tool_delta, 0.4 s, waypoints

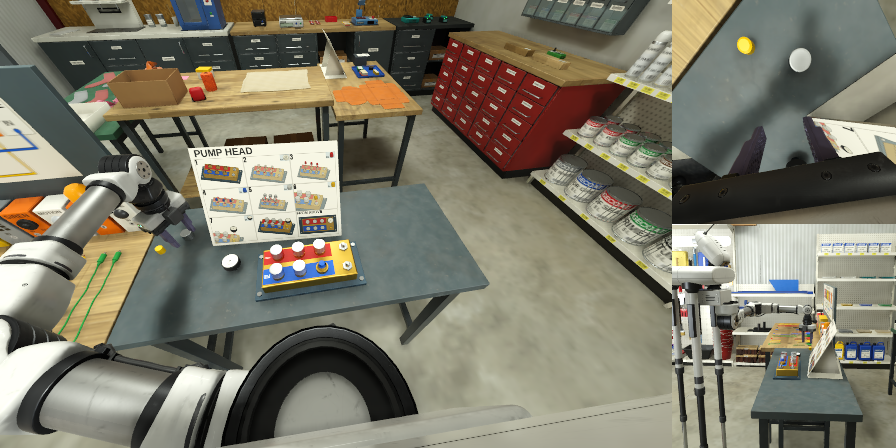R -439 509 391, 1 100 1, 33 -1 94, 50. Base. Head -7 50. Camera 605, 0 76 65, 100 0 0

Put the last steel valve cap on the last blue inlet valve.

R572535523500501481500 B500500500
